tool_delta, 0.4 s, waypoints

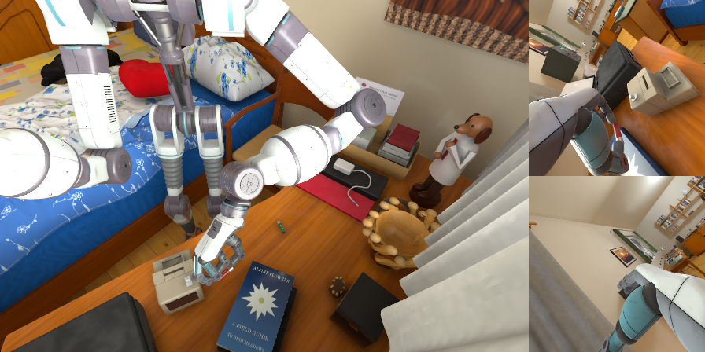R -400 250 73, 69 2 -73, -69 -31 -66, 119, tips 21 -14 152, 30 130 154, 6 130 155. L -68 690 286, 27 91 -31, 71 3 70, 24, tips 24 -28 134, 25 -89 136, 9 -56 79. Camera 833, 3 74 67, 100 -5 0

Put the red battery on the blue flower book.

R501501500500500500500t500500500 L442537558487493481485t501491497i501508497m500500500
